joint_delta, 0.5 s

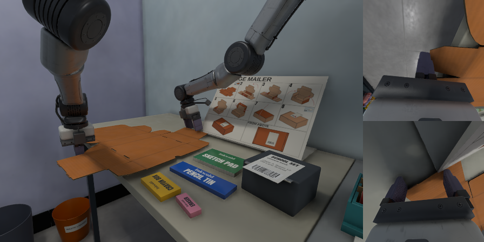R joints 27 -1 7 45 -14 -87 106, 499 -273 25, -25 -14 -96, -92 33 19, 83. L joints 41 8 -56 25 46 -53 10, 574 213 0, 7 0 -100, -11 -99 0, 0. Torso joints 559. Base. Camera -85 368 260, 70 -67 -23, -69 -72 1

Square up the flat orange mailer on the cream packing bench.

R469509487523514543430495 L492508497521496492513500 T499
